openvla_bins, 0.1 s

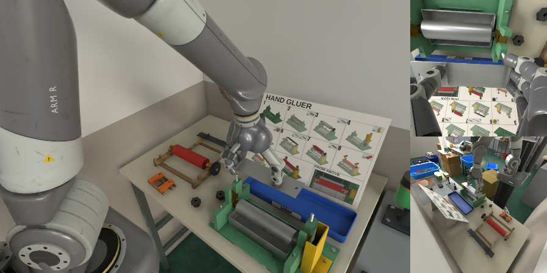R 139 93 681, 22 76 61, -72 -30 62, 118, tips 0 -73 176, 30 52 179, 0 69 178, -30 69 178. Base. Camera 1518, -10 -83 -55

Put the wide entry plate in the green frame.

124 136 112 125 127 131 173 128 128 128 128 128 128 128 128 128 128 128 128 128 128 128
